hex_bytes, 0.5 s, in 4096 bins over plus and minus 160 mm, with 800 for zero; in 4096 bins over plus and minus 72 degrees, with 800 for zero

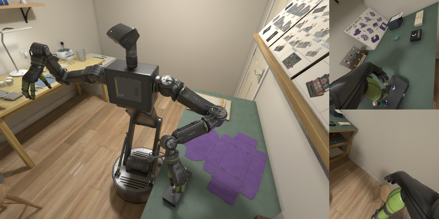R -646 493 761, 0 100 0, -23 0 -97, 96, tips 15 -12 123, 21 106 124, 4 106 125, -13 107 122, -28 104 102. L 92 740 383, 0 100 -1, -52 1 86, 18, tips 15 -30 125, 24 -63 126, 6 -64 125, -10 -40 66, -22 -40 59. Base. Camera 835, 4 60 80, 100 -6 0

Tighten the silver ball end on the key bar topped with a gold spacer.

7F880E8068008008000008008008008008008008008008008008008008008008007FD8028028057FF399D09800800800800800800800800800800800800800800800800800800
